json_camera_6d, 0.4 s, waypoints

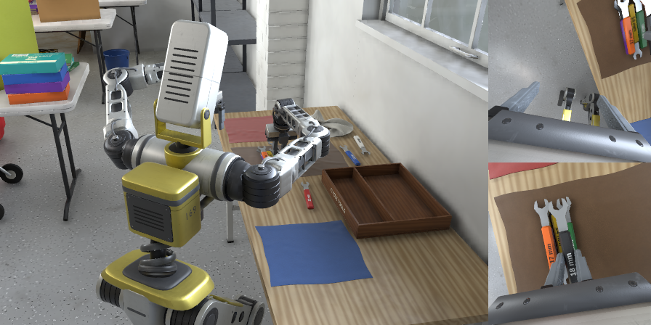R 130 -44 1819, -6 71 71, 98 -8 16, 20. L -133 -141 1707, 0 88 47, 88 22 -42, 110. Base. Camera 866, 0 -89 -47
{"right": {"position": [0.130, -0.044, 1.819], "rotation": [-0.176, -0.703, 0.689, 0.983, -0.085, 0.164], "gripper": 0.020}, "left": {"position": [-0.133, -0.141, 1.707], "rotation": [0.475, -0.412, 0.778, 0.880, 0.218, -0.422], "gripper": 0.110}, "base": [0.000, 0.000, 0.000]}

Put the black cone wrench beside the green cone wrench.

{"right": {"position": [0.132, -0.034, 1.849], "rotation": [-0.172, -0.708, 0.685, 0.984, -0.087, 0.157], "gripper": 0.000}, "left": {"position": [-0.134, -0.141, 1.707], "rotation": [0.475, -0.412, 0.778, 0.880, 0.217, -0.422], "gripper": 0.110}, "base": [0.000, 0.000, 0.000]}
